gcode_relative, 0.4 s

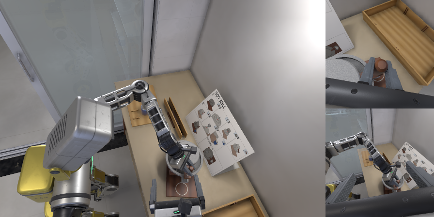R 383 -150 568, 16 89 -42, 97 -7 21, 110. L 534 -25 239, 55 -43 -71, -61 -79 0, 23. Base. Camera 259 -297 1162, 17 55 -81, 98 -14 11

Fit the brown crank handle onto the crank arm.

T2 G91 G1 X1.7 Y-0.9 Z-11.8 A0.0 B0.0 C0.0 S0.0
